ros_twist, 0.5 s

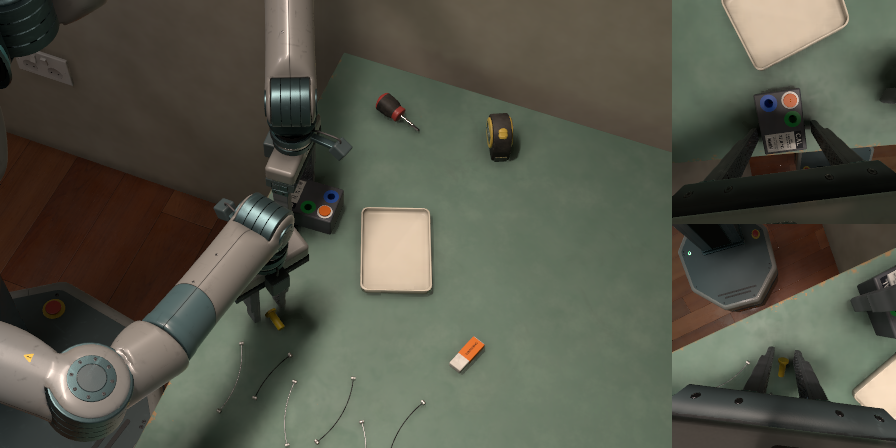R 486 215 20, -6 3 -100, 39 92 0, 36. L 418 407 23, 0 0 -100, 22 -98 0, 96. Camera 1029 -449 1573, -29 46 -84, 85 53 0

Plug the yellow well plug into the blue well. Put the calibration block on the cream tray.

right_twist: {linear: {x: 0.001, y: -0.001, z: -0.003}, angular: {x: 0.00, y: 0.00, z: 0.00}}
right_gripper: {position: 0.026}
left_twist: {linear: {x: 0.000, y: 0.000, z: -0.005}, angular: {x: 0.00, y: 0.00, z: 0.00}}
left_gripper: {position: 0.080}
